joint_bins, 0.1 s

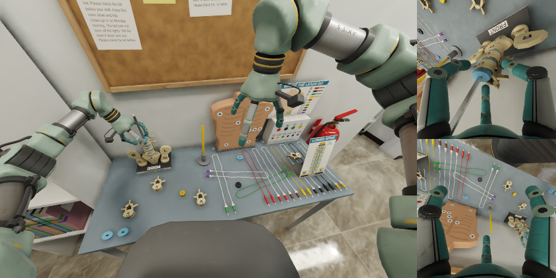R joints 110 32 -78 105 -118 135 118, 432 -133 1220, 0 0 -100, 0 100 0, 142, tips 0 -82 147, 71 41 147, -71 41 147. L joints 72 44 -61 62 -120 105 83, 612 323 993, 8 -40 -91, -19 89 -41, 63, tips 0 40 147, 34 -21 146, -34 -20 146. Torso joints 430. Base. Camera 110 0 1470, 72 -1 -69, -2 -100 0

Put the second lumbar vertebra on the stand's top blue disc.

128 128 128 128 128 128 128 255 128 128 128 128 128 128 128 128 128 130 130 127 127 129 130 125 114 128 128 128 128 128 128 128 128 128 128 128 128 128
